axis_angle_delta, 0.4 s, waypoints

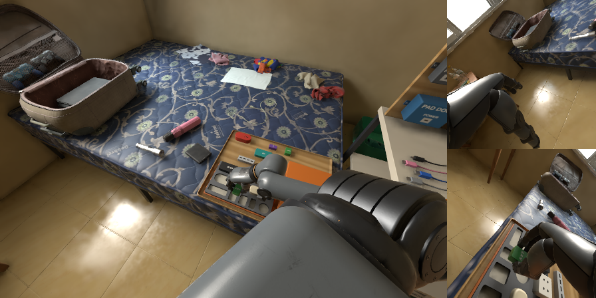R 335 -296 79, -1 -1 -100, 90 45 -2, 25, tips 16 26 123, 25 67 125, 6 67 124, -14 43 56. L 419 439 334, 0 0 -100, -100 0 0, 96, tips 17 13 122, 29 -106 123, 6 -107 125, -18 -107 121. Base. Head -38 50. Camera 111 -47 723, 51 -40 -76, -62 -79 0

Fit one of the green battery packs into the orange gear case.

right position: 0.4 1.8 -3.3; rotation: 0.12 -0.08 0.99 2.8; gripper: 1.0; thumb: 0.2 1.8 -0.5; index: -0.1 -1.0 -0.2; middle: 0.0 -0.9 -0.3; ring: 0.0 0.0 0.0
left position: 0.0 0.0 0.0
base: 0.0 0.0 0.0
head: 0.1 0.0
